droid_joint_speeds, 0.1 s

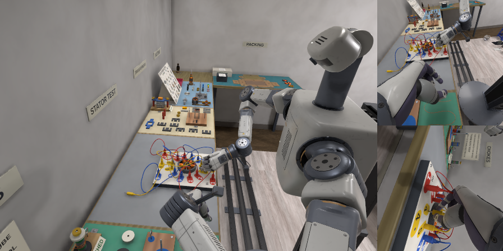R joints 64 58 -122 133 -34 -60 40, 422 -168 56, 77 -25 -59, 34 94 4, 1, tips 15 35 124, 16 57 125, 7 45 64, -10 43 57, -22 41 52. L joints 54 72 -69 122 115 -58 -21, 344 179 157, -45 -21 -87, -42 91 0, 8, tips 15 -31 125, 15 -63 125, 6 -43 74, -10 -40 66, -21 -39 59. Torso joints 719. Base. Camera 300 658 744, 21 -85 -48, -97 -25 3

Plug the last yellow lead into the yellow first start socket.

[-0.02, 0.01, 0.00, -0.02, -0.03, 0.01, 0.02, 1.00, 0.000, 0.000, 0.000, 0.000, 0.000, 0.000, 0.000, 0.000, 0.000, 0.000, 0.000, 0.000, 0.000, 0.000, 0.000, 0.00, 0.00, 0.00, 0.00, -0.01, 0.00, 0.01, 0.92, 0.000, 0.000, 0.000, 0.000, 0.000, 0.000, 0.000, 0.000, 0.000, 0.000, 0.000, 0.000, 0.000, 0.000, 0.000, 0.000, 0.000, 0.000, 0.00]
